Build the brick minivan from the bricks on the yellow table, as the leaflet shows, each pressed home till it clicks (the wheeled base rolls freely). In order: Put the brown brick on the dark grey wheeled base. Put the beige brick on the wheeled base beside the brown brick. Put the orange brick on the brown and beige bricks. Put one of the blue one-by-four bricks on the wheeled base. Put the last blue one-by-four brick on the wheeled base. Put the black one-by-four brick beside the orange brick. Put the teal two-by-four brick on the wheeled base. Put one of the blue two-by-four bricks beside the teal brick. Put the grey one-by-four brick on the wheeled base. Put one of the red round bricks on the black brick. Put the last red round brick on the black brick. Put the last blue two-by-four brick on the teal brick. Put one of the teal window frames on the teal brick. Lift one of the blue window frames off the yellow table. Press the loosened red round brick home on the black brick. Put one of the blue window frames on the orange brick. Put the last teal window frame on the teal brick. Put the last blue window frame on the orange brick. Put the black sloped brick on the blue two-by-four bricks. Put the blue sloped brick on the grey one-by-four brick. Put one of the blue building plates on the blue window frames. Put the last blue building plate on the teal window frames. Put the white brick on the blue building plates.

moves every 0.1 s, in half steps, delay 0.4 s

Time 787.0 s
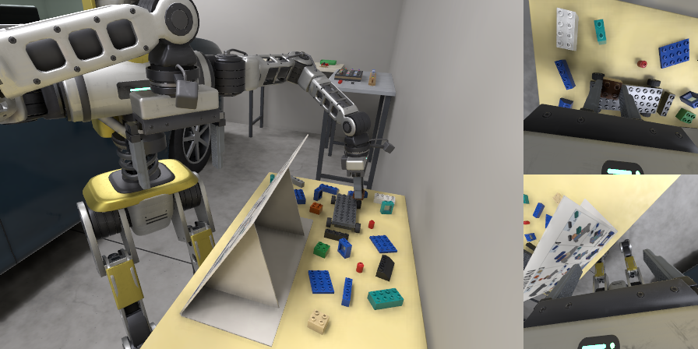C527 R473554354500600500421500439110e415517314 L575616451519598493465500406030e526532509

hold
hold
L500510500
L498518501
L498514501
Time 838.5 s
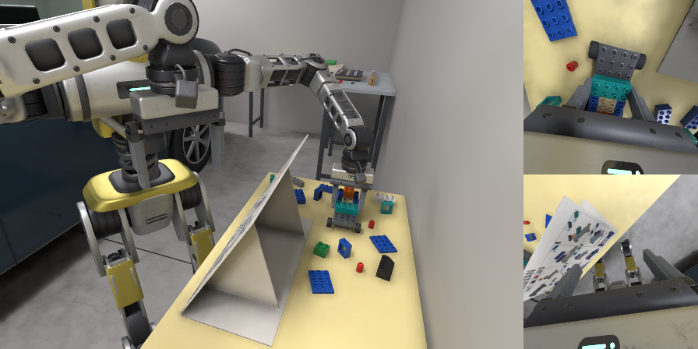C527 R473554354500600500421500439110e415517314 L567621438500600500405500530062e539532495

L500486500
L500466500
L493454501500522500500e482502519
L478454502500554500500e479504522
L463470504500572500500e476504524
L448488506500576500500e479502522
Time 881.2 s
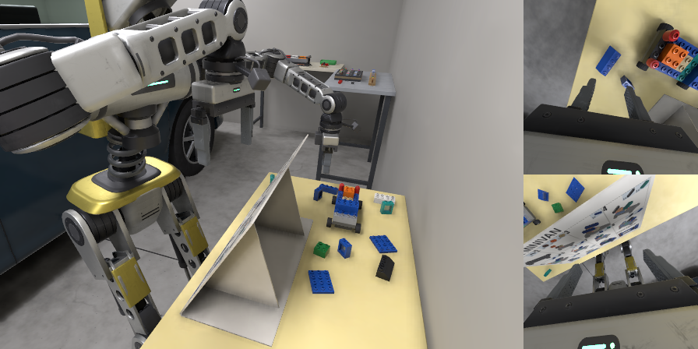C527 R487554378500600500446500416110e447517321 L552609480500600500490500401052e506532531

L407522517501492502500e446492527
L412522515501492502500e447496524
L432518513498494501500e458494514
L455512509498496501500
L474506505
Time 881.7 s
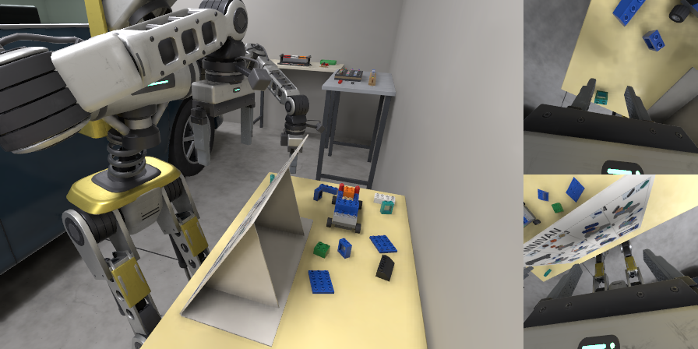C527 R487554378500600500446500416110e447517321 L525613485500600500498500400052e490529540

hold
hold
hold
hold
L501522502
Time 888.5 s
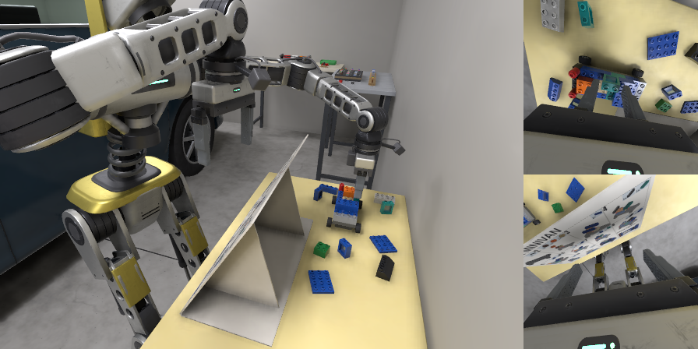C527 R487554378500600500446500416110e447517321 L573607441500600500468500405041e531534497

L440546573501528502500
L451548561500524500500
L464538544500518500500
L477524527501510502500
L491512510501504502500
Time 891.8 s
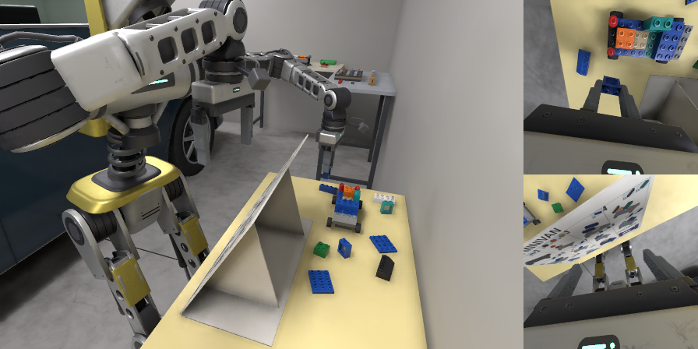C527 R487554378500600500446500416110e447517321 L559602461500600500461500408031e520532517

hold
hold
hold
L501512502
L501522504500502500500
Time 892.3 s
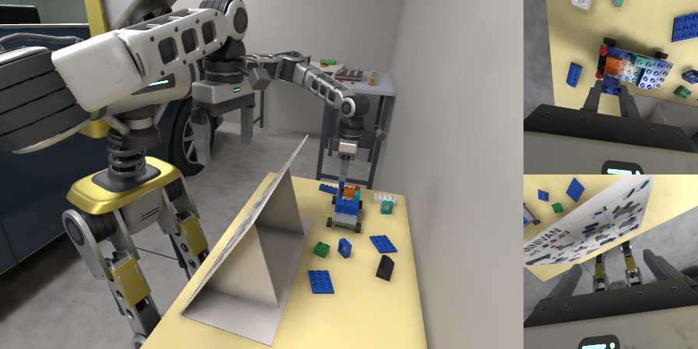C527 R487554378500600500446500416110e447517321 L565604455500600500470500405031e524533511

L503526501
L504524499
L504528499
L505532502
L503542503
L501550504
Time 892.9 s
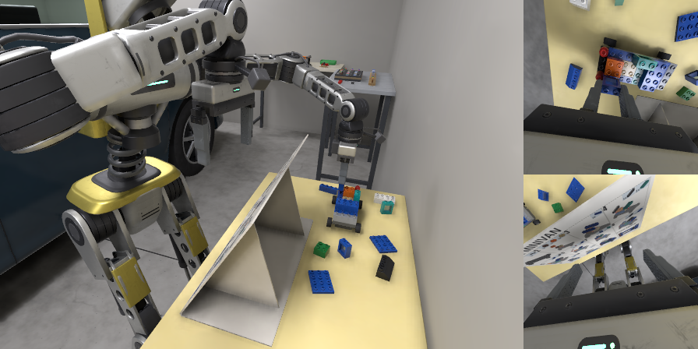C527 R487553378501600500446501416110e447517321 L565607455500600501469500405031e525534510

L503534503
L501518504
L501510502
L501504502
hold
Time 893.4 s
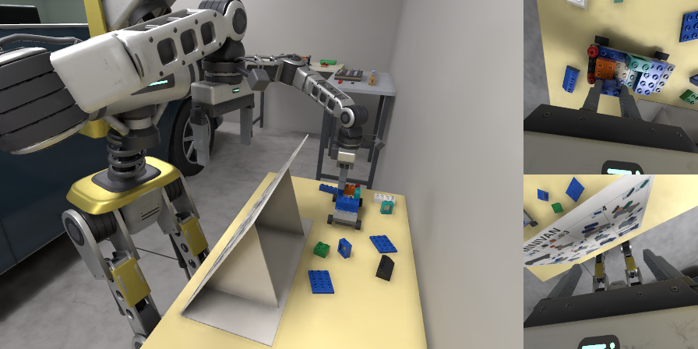C527 R487554378500600500446501416110e447517321 L566611455500600500469500405031e525535510

L501504502
hold
hold
hold
hold
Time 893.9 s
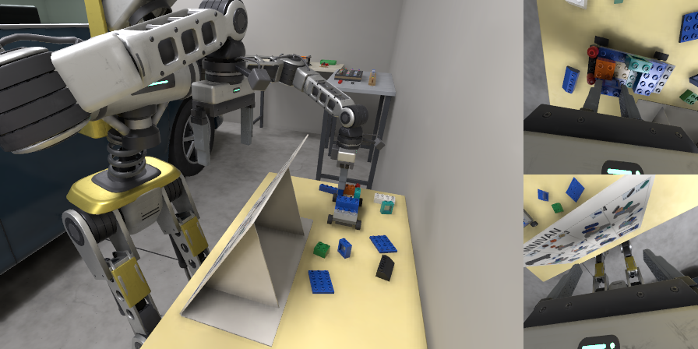C527 R487554378500600500446500416110e447517321 L566611455500600500469500405031e525535510

hold
L500492500
L495484504
L472480518
L446492533
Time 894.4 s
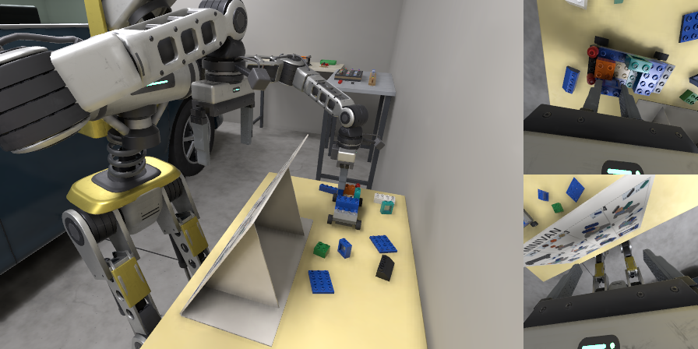C527 R487554378500600500446500416110e447517321 L566611455500600500469500405031e525535510

L439530538
L446564533
L462566524
L475550515
L486534507
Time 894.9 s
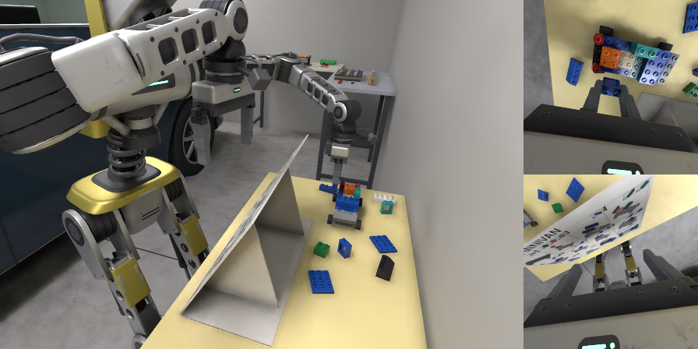C527 R487554378500600500446500416110e447517321 L558609460500600500469500405031e519534518

L496524501
L502516499
L500510500e506494494
Le503494497
hold
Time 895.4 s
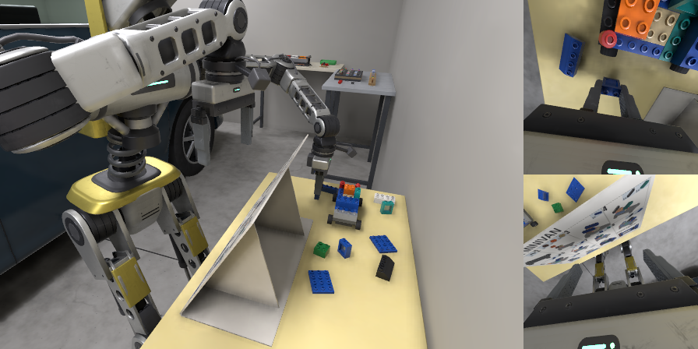C527 R487554378500600500446500416110e447517321 L550623464500600500469500405031e517537520

hold
hold
L500500500500500500510
hold
hold
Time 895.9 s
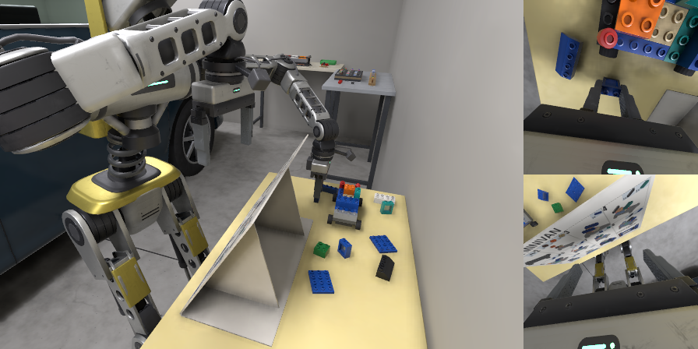C527 R487554378500600500446500416110e447517321 L550625464500600500469500405031e518536519

hold
L500496500
L500478500
L502460499500506500500
L502454499500530500500
L502456499500556500500
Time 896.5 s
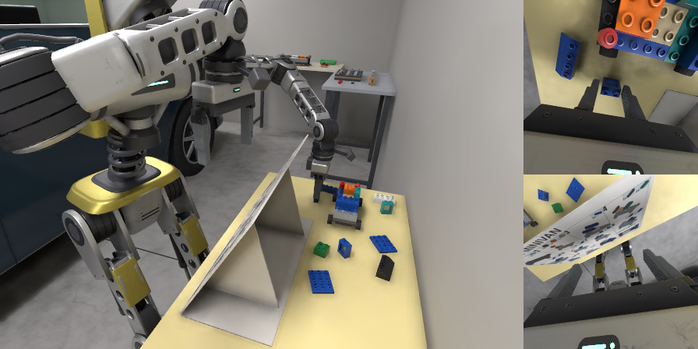C527 R487554378500600500446500416110e447517321 L550625464500600500469500405041e518536519

L504458501500570500500
L513460500500576500500
L523468500500578500500
L534478499500578500460
L540490501500578500500
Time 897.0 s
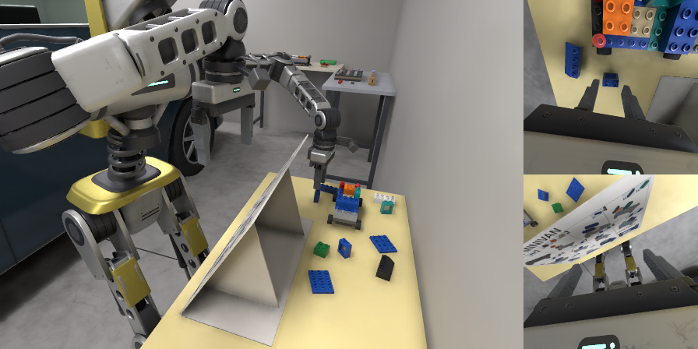C527 R487554378500600500446500416110e447517321 L550614464500600500443500418041e515534522

L544498500500578500500e520496478
L544500500500576500500
L542498498499572498500
L532500500499556498500
L523502500500540500500
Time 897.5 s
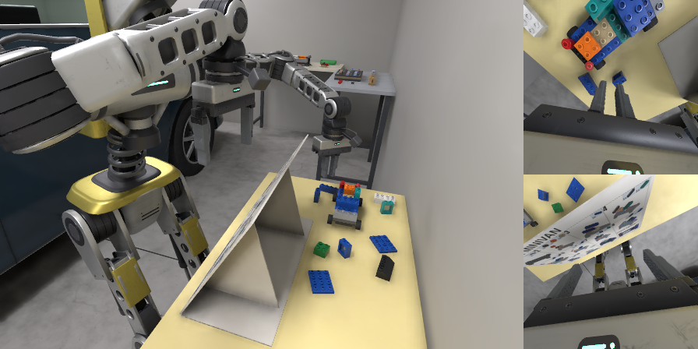C527 R487554378500600500446500416110e447517321 L559608465500600500403500477000e518533520

L513500500500522500500
hold
hold
hold
L500512500
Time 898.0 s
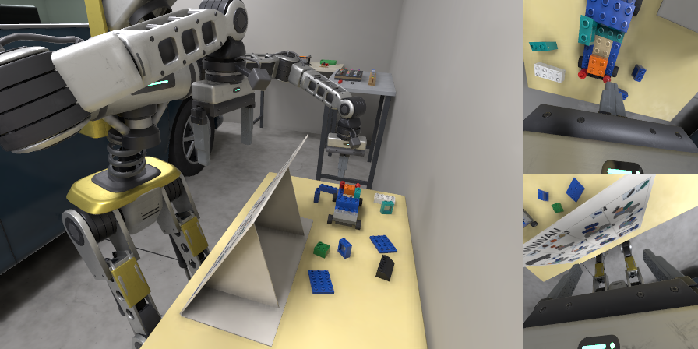C527 R487554378500600500446500416110e447517321 L568608464499600500405500530000e521533516

L499522498
L497520499
L498510501
L501506502
L501506504
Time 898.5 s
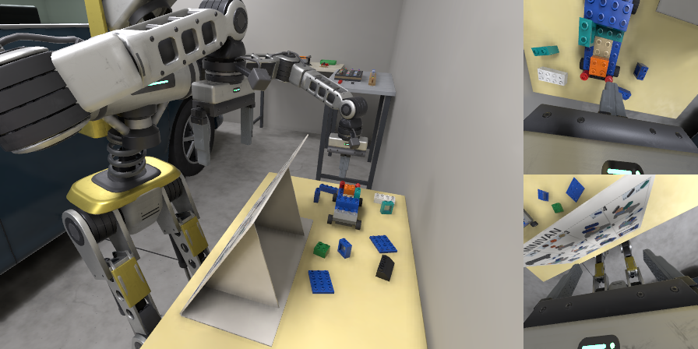C527 R487554378500600500446500416110e447517321 L568610464500600500405500531000e521534515

L501506504
L501508504
L499510504
L499510503
hold
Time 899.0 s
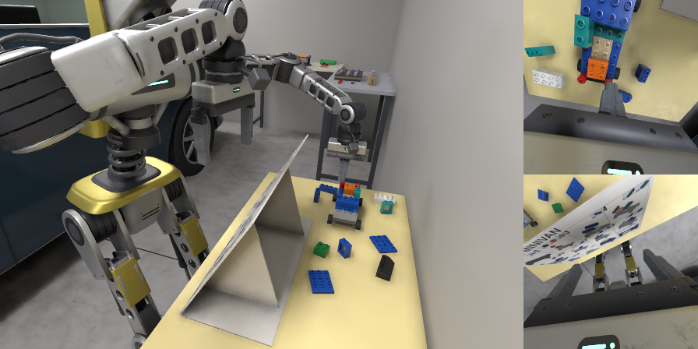C527 R487554378500600500446500416110e447517321 L568612465500600499405500530000e521534515

hold
L501504502
L501502502
hold
L500500500
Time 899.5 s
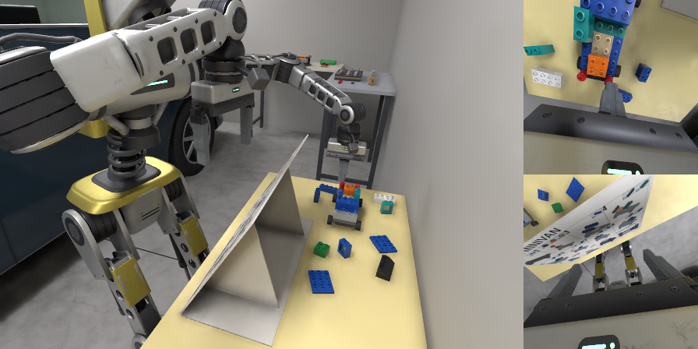C527 R487554378500600500446501416110e447517321 L568612465500600499405500530000e521535515

hold
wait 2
L500494500502500499528
L500486500502496499500
L501488497500470500500
L503494497500440500500
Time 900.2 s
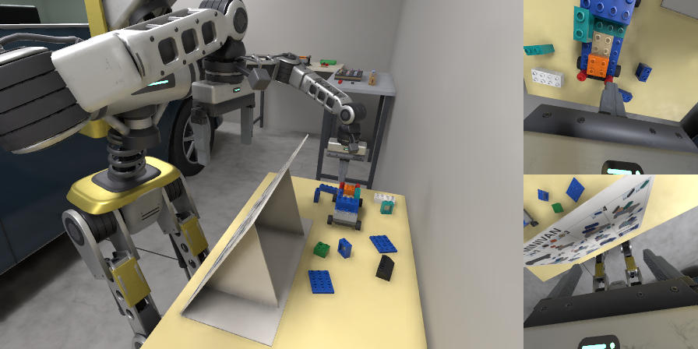C527 R487554378500600500446500416110e447517321 L568612465500600500405500530000e521534515

L502498495500426500500e503494497
L502498495500422500500
L502498495500430500500
L501498497500446500500
L501500497500470500500
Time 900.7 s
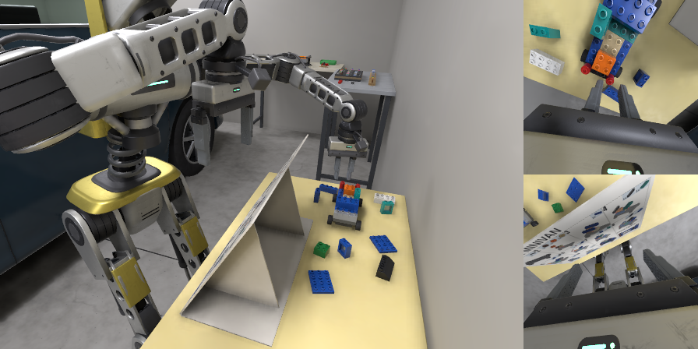C527 R487554378500600500446500416110e447517321 L568610465500600500400500493028e521534515

L500500500
L500500500
hold
hold
L500516500
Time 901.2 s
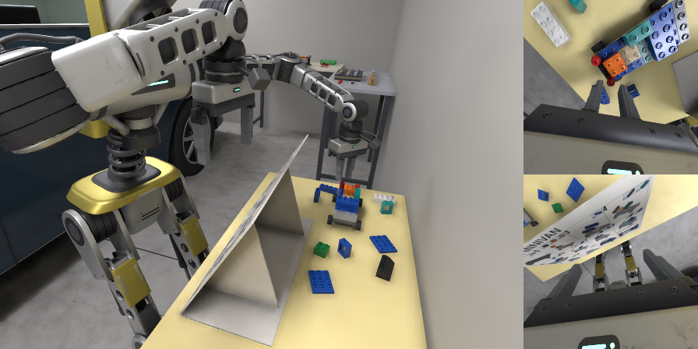C527 R487554378500600500446500416110e447517321 L569610464500600500411500454028e522534514

L500530500
L501530502
L500522500
L498514501
L500508500
hold
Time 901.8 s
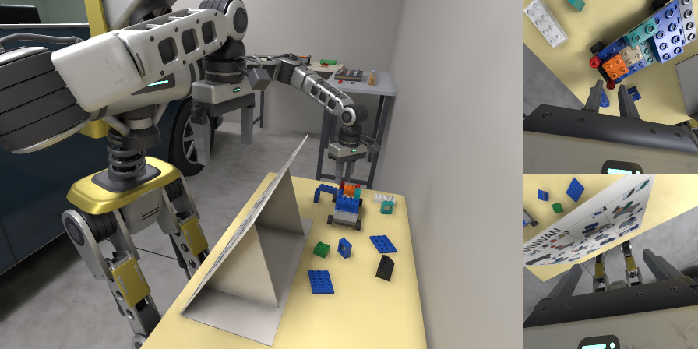C527 R487554378500600500446500416110e447517321 L569614464500600500411500454028e523535514

hold
L500500500500500500478
hold
hold
hold
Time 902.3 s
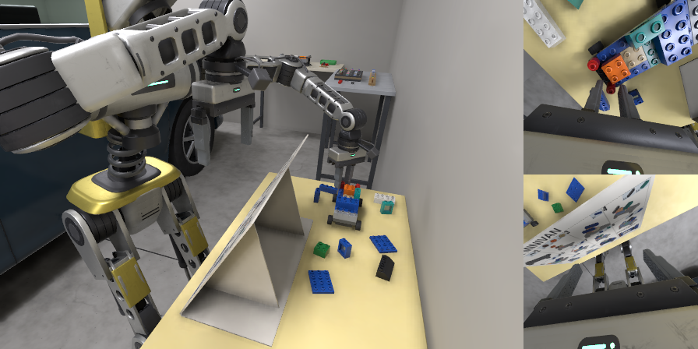C527 R487554378500600500446500416110e447517321 L569617464500600500411500454028e523536513

hold
hold
hold
L500496500
L500494500
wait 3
L500502500
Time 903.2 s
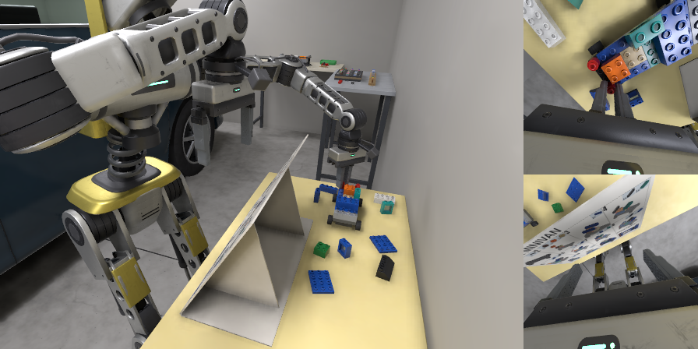C527 R487554378500600500446500416110e447517321 L569616464500600500411500454014e523536513

L500504500
L500506500
L500508500
L500510500
L500514500
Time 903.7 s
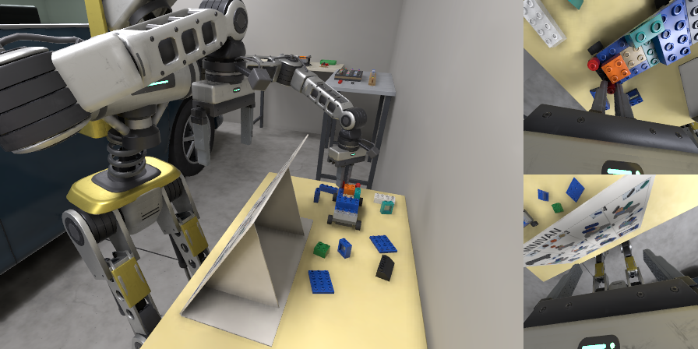C527 R487554378500600500446500416110e447517321 L569616464500600500411500454014e523536513

hold
hold
L501508504
L501502504
L501500502
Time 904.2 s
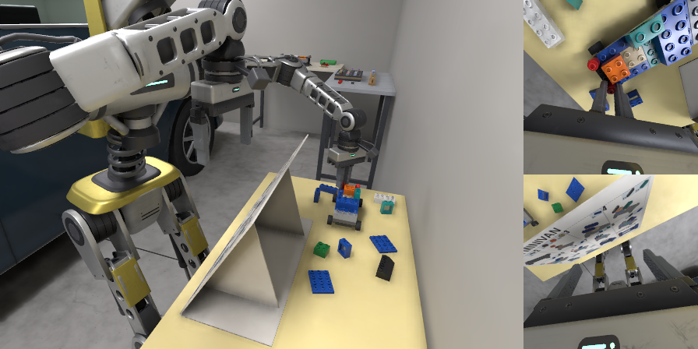C527 R487554378501600500446501416110e447517321 L569617464500600500411500454014e523536513

hold
hold
L500500500500500500511
hold
hold
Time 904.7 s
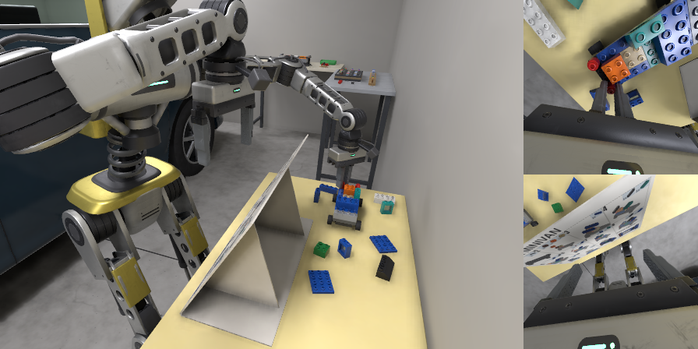C527 R487554378500600500446500416110e447517321 L569617464500600500411500454014e523536513

hold
L500490500
L500472500
L489462499500512500500
L468466500500536500500
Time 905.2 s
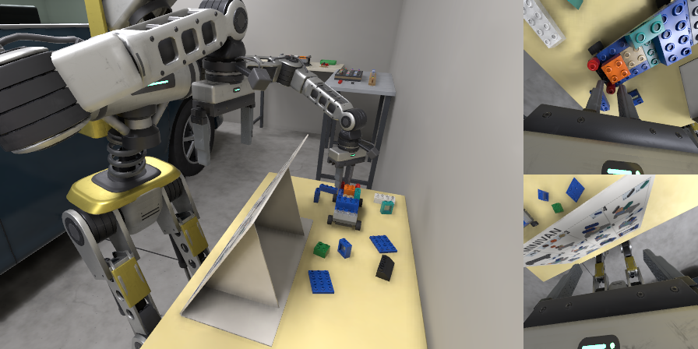C527 R487554378500600500446500416110e447517321 L569617464500600500411500454025e523536513

L450480502500554500511
L440494504500562500500
L440512504500564500500
L448528501500560500500e487496517
L462534500501550502500
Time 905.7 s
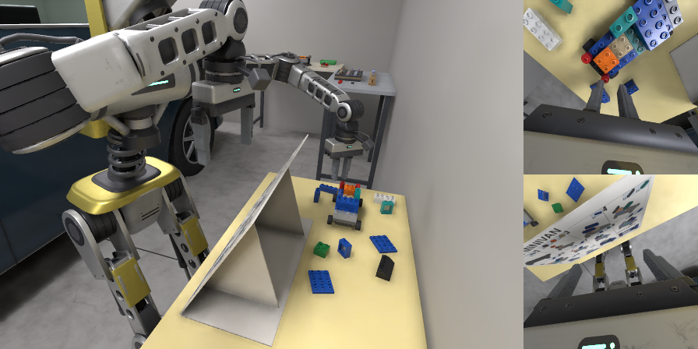C527 R487554378500600500446500416110e447517321 L562609464500600500403500477036e519534518

L479528501499536503500
L490522501500522500500
hold
hold
hold
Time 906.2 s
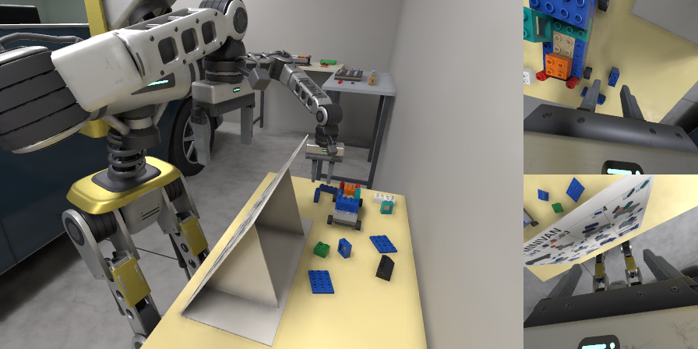C527 R487554378500600500446500416110e447517321 L550615464500600500404500527036e516534522

L500500500
L500504500
L500520500
L500538500
L500538500
L498528501
L500514500
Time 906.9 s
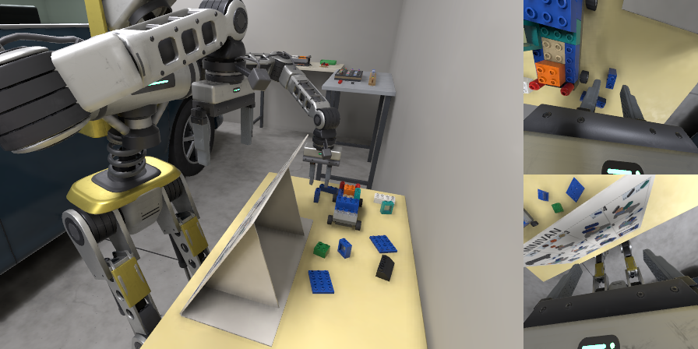C527 R487554378500600500446500416110e447517321 L550617464500600500405500530036e516534521

hold
hold
L500500500498500501470
hold
hold
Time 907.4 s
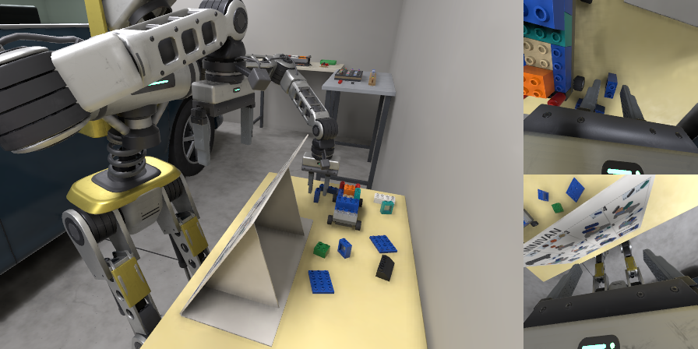C527 R487554378500600500446500416110e447517321 L550625465500600500405500530036e518536520

hold
hold
hold
L500488500
L500470500
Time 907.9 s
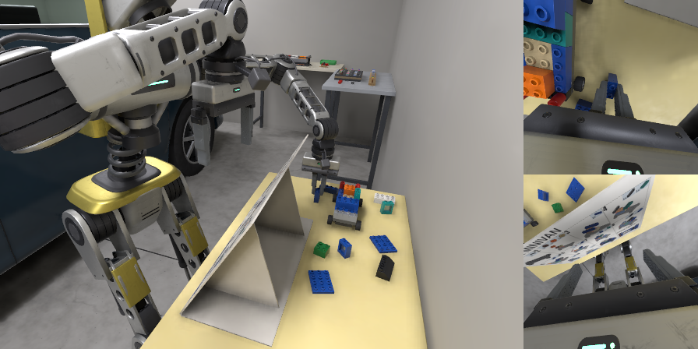C527 R487554378500600500446500416110e447517321 L550625465500600500405500530014e518536520

L500444500
L502422499
L513410494
L526416489
L552456480
L571496472e545494451
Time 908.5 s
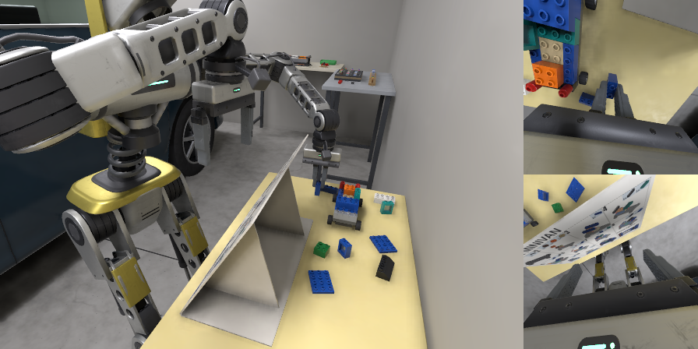C527 R487554378500600500446500416110e447517321 L550613465500600499405501530014e515534523

L563516474e538498451
L545514483
L521510493
hold
hold
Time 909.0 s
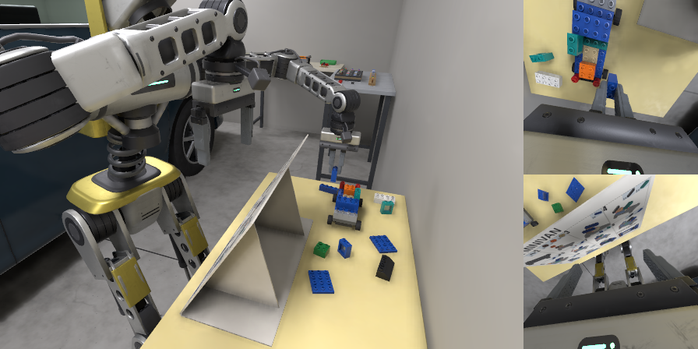C527 R487554378500600500446500416110e447517321 L564603459499600500405500530014e522532515

hold
hold
L500512500
L502524499
L502526499500502500500
L503522501
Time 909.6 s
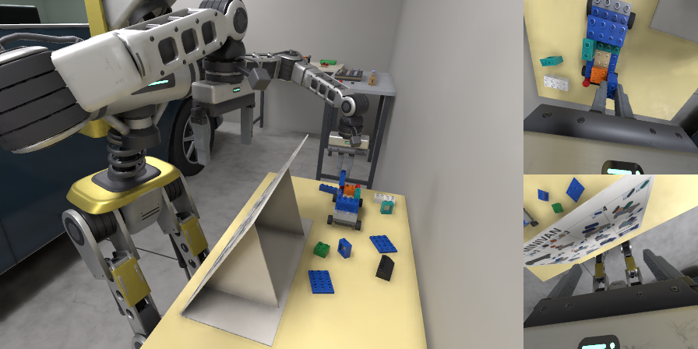C527 R487554378500600500446500416110e447517321 L566605458500600500405500530014e523532513

L503516501
L501512502
L500514500
L500520500
L498518501
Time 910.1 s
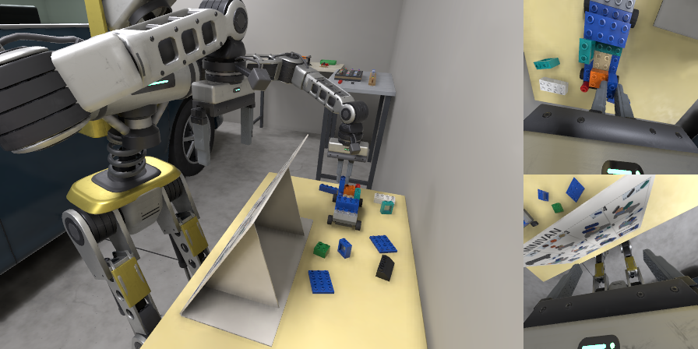C527 R487554378500600500446500416110e447517321 L567610458500600500405500531014e524534512

L501514502
L501508502
L501502502
L501500502
hold
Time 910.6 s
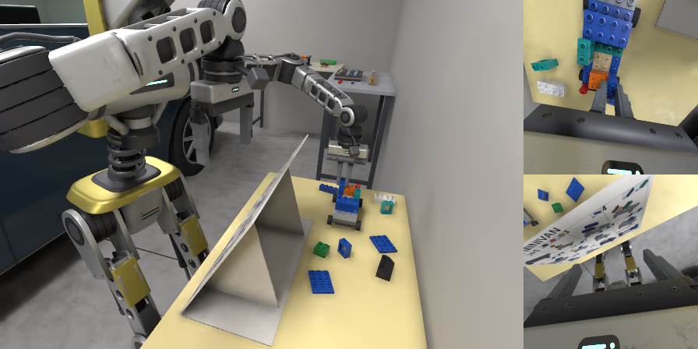C527 R487554378501600500446501416110e447517321 L567612458500600499405500531014e524534512

hold
hold
L500500500502500499511
hold
hold
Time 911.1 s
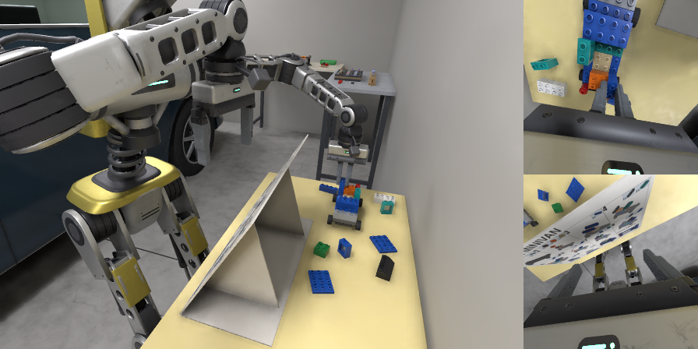C527 R487554378500600500446500416110e447517321 L567612458500600499405500531014e524534512

hold
L500494500
L500476500
L501462504500492500500
L508464516500462500500
L514474529500436500500
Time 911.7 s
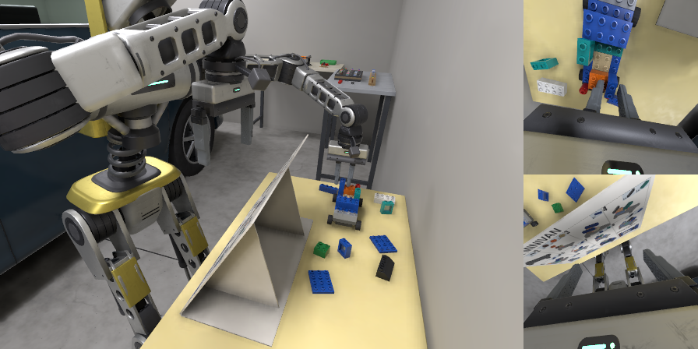C527 R487554378500600500446500416110e447517321 L567611458500600500405500531025e524534512

L518488540498424501500
L520498546498420501500
L521502548501420502500e492494513
L519502544501426502500
L515500533500442500500
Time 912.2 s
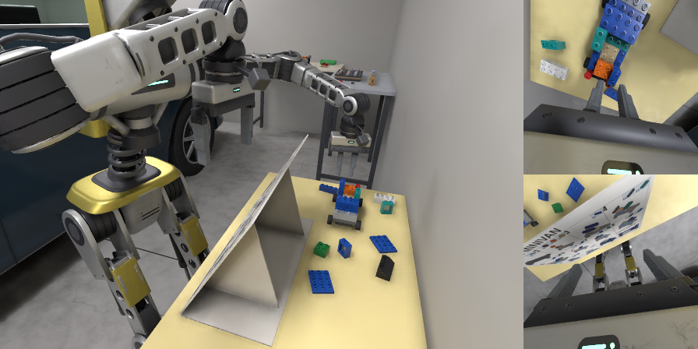C527 R487554378500600500446500416110e447517321 L569604463501600500400501498025e521533516

L510500522500462500500
L506500511502482499500
hold
hold
hold
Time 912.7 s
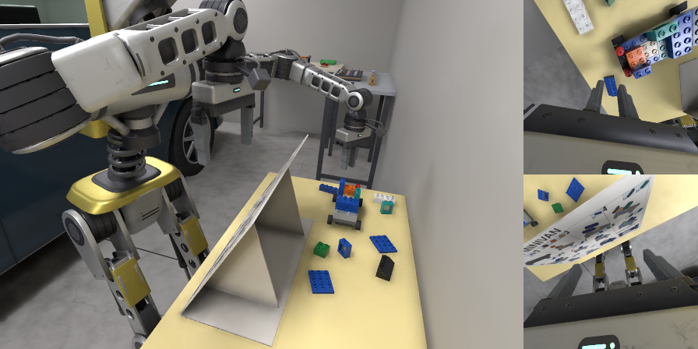C527 R487554378500600500446500416110e447517321 L574604474500600500422500438025e519532518

B504500493
B512500477
B521499460
R502502495 L502502495 B527499449
L500500496 B528499447
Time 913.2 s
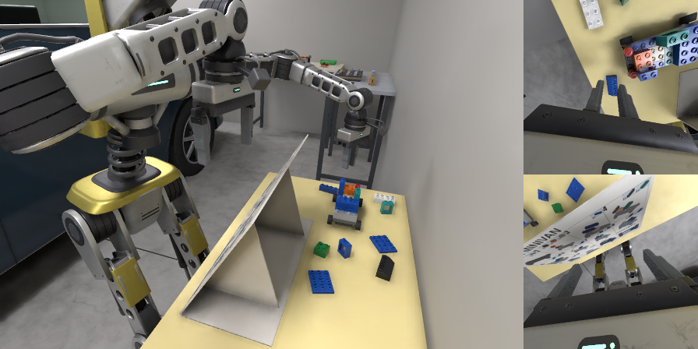C527 R487554378500600500446500416110e446517321 L574604474500600500425500434025e520532517

B524499455
B515499471
B505500489
R499498505 L500498507
hold
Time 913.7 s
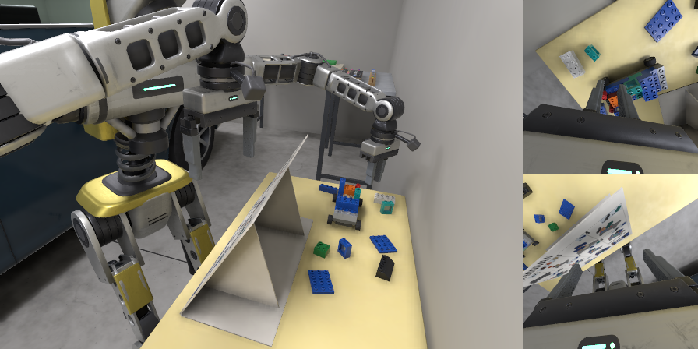C527 R487554360500600500433500426110e437517310 L589604440500600501415500448025e544532490

hold
hold
hold
hold
L507508508500482500500
